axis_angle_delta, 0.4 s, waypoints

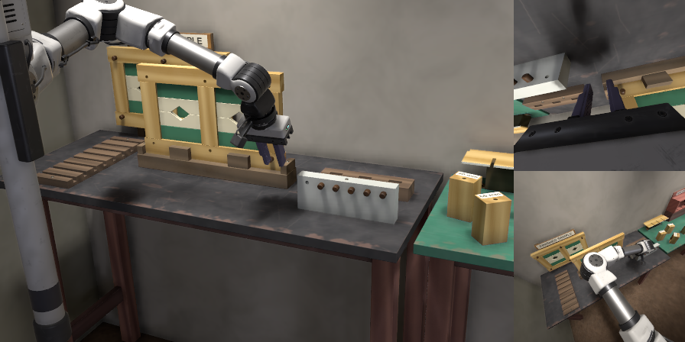R 725 -283 104, 42 0 -91, 0 100 0, 26. Base. Camera -528 -890 630, 82 43 -37, 45 -89 -4

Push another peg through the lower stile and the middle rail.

position: -6.8 -12.4 -0.3; rotation: -0.08 -1.00 0.03 1.9
base: 0.0 0.0 0.0
